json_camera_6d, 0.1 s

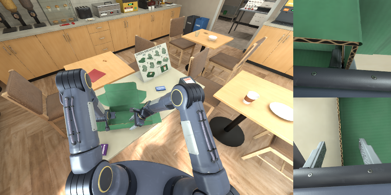R -110 192 803, -60 58 55, -14 -75 64, 64. L -287 147 888, -8 15 99, -99 10 -9, 3. Base. Camera 780, 0 -66 -75
{"right": {"position": [-0.110, 0.192, 0.803], "rotation": [-0.786, -0.310, -0.535, -0.140, -0.754, 0.642], "gripper": 0.064}, "left": {"position": [-0.287, 0.147, 0.888], "rotation": [0.117, 0.983, -0.145, -0.990, 0.104, -0.094], "gripper": 0.003}, "base": [0.000, 0.000, 0.000]}

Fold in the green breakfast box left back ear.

{"right": {"position": [-0.110, 0.192, 0.804], "rotation": [-0.786, -0.309, -0.535, -0.140, -0.755, 0.641], "gripper": 0.064}, "left": {"position": [-0.286, 0.155, 0.896], "rotation": [0.117, 0.980, -0.161, -0.991, 0.104, -0.087], "gripper": 0.004}, "base": [0.000, 0.000, 0.000]}
